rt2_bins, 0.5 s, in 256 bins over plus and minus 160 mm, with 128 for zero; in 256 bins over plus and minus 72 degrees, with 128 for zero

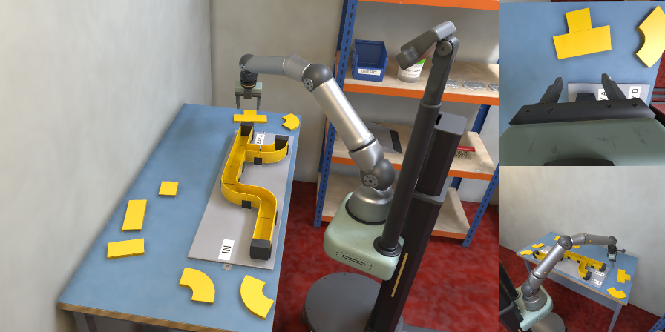R 668 -221 114, 11 -22 -97, -90 -43 0, 75. Base. Camera -139 1255 980, 39 -72 -58, -87 -49 3

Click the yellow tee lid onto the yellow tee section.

0 163 52 97 125 126 135 81 128 128 128
